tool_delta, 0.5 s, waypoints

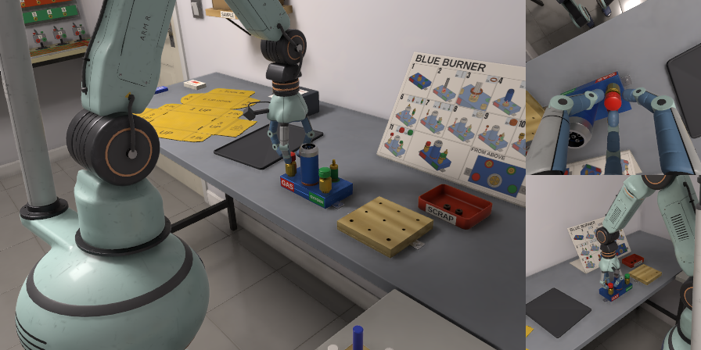R 23 457 969, -1 100 -1, 24 1 97, 32, tips 0 -24 146, 21 12 146, -21 12 146. Base. Camera 1404, -4 46 88, 100 9 0

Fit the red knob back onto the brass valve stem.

R500500483500500500501t500500500i500500500m500500500 B500500500
